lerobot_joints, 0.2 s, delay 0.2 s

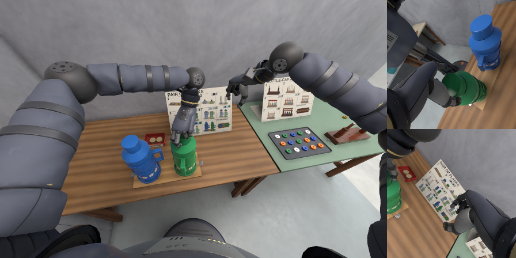R joints 87 44 -73 101 78 -71 21, 574 -129 1156, 0 0 -100, 80 59 0, 27, tips 15 17 124, 15 76 125, 7 43 74, -10 40 66, -21 39 59. L joints 99 18 -103 87 123 -101 -131, 448 74 1068, 10 -3 -99, 94 -33 10, 65, tips 15 -7 124, 25 -87 125, 6 -87 125, -10 -42 56, -22 -42 51. Torso joints 774. Base. Camera 128 5 1482, 65 5 -76, 7 -100 0
{"right_j1.pos": 87.4, "right_j2.pos": 44.5, "right_j3.pos": -72.8, "right_j4.pos": 101.5, "right_j5.pos": 78.5, "right_j6.pos": -70.6, "right_j7.pos": 20.9, "right_grip.pos": 28, "right_thumb_x.pos": 14.8, "right_thumb_y.pos": 17.4, "right_thumb_z.pos": 124.5, "right_index_x.pos": 14.9, "right_index_y.pos": 75.9, "right_index_z.pos": 125.4, "right_middle_x.pos": 6.5, "right_middle_y.pos": 43.3, "right_middle_z.pos": 74.3, "right_ring_x.pos": -9.9, "right_ring_y.pos": 40.2, "right_ring_z.pos": 65.9, "right_little_x.pos": -21.2, "right_little_y.pos": 39.4, "right_little_z.pos": 59.1, "left_j1.pos": 99.4, "left_j2.pos": 17.9, "left_j3.pos": -103.2, "left_j4.pos": 87.2, "left_j5.pos": 122.7, "left_j6.pos": -101.2, "left_j7.pos": -131.4, "left_grip.pos": 68, "left_thumb_x.pos": 14.5, "left_thumb_y.pos": -6.9, "left_thumb_z.pos": 124.5, "left_index_x.pos": 24.6, "left_index_y.pos": -87.4, "left_index_z.pos": 125.3, "left_middle_x.pos": 5.8, "left_middle_y.pos": -86.7, "left_middle_z.pos": 124.8, "left_ring_x.pos": -9.6, "left_ring_y.pos": -41.7, "left_ring_z.pos": 56.4, "left_little_x.pos": -21.9, "left_little_y.pos": -41.5, "left_little_z.pos": 51.2, "t1.pos": 773.8, "forward.pos": 0.0, "left.pos": 0.0, "turn_left.pos": 0.0}

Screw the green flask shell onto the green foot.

{"right_j1.pos": 87.5, "right_j2.pos": 44.5, "right_j3.pos": -72.8, "right_j4.pos": 101.5, "right_j5.pos": 78.5, "right_j6.pos": -70.7, "right_j7.pos": 20.9, "right_grip.pos": 29, "right_thumb_x.pos": 14.6, "right_thumb_y.pos": 16.9, "right_thumb_z.pos": 124.5, "right_index_x.pos": 14.9, "right_index_y.pos": 76.0, "right_index_z.pos": 125.4, "right_middle_x.pos": 6.6, "right_middle_y.pos": 43.4, "right_middle_z.pos": 74.4, "right_ring_x.pos": -10.0, "right_ring_y.pos": 40.2, "right_ring_z.pos": 65.7, "right_little_x.pos": -21.7, "right_little_y.pos": 39.4, "right_little_z.pos": 58.5, "left_j1.pos": 100.3, "left_j2.pos": 28.9, "left_j3.pos": -104.0, "left_j4.pos": 92.6, "left_j5.pos": 130.1, "left_j6.pos": -79.8, "left_j7.pos": -90.6, "left_grip.pos": 73, "left_thumb_x.pos": 15.3, "left_thumb_y.pos": -3.7, "left_thumb_z.pos": 124.4, "left_index_x.pos": 23.6, "left_index_y.pos": -88.4, "left_index_z.pos": 125.3, "left_middle_x.pos": 5.8, "left_middle_y.pos": -88.8, "left_middle_z.pos": 124.8, "left_ring_x.pos": -9.5, "left_ring_y.pos": -40.0, "left_ring_z.pos": 64.0, "left_little_x.pos": -21.0, "left_little_y.pos": -39.5, "left_little_z.pos": 57.5, "t1.pos": 772.9, "forward.pos": 0.0, "left.pos": 0.0, "turn_left.pos": 0.0}
